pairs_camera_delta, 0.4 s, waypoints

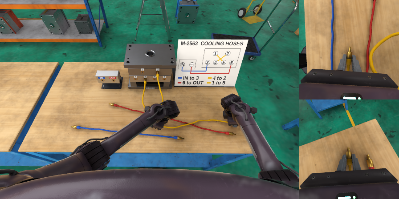R 488 138 779, 49 60 63, -29 80 -53, 17. L 9 135 771, -41 43 80, 21 -81 54, 17. Base. Head 0 56. Camera 1567, 0 -55 -83

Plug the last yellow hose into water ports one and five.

R: position x=-46 y=-63 z=-60 rotation rx=+0.2 ry=-6.1 rz=-9.6 grip=-17 | L: position x=+11 y=-63 z=-84 rotation rx=+11.1 ry=+14.2 rz=+20.5 grip=-17 | base forward=+0 left=+0 turn_left=+0.0
